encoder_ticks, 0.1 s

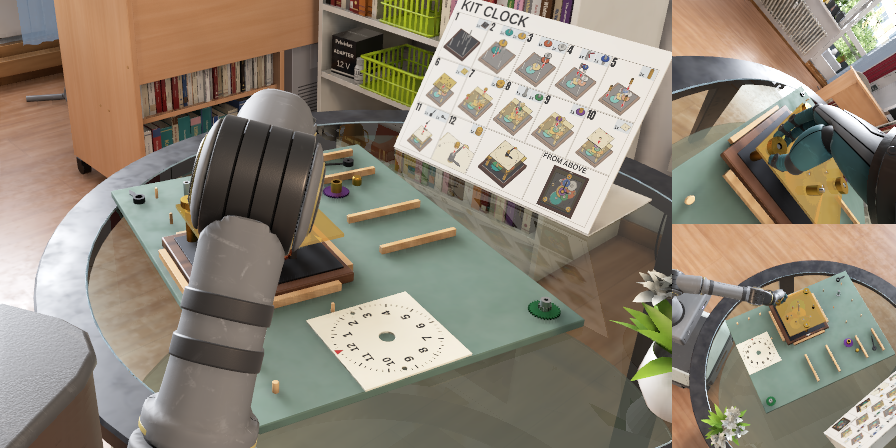R joints 9 26 28 89 20 42 -56, 530 191 98, 0 0 -100, 54 84 -1, 18, tips 10 23 104, 20 54 105, 5 53 105. Torso joints 229. Base. Camera -297 -236 649, 83 28 -49, 34 -94 3
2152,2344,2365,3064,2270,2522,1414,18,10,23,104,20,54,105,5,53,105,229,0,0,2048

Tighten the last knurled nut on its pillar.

1928,2241,2165,3176,2078,2359,1944,3,15,41,99,19,47,103,4,45,102,229,0,0,2048
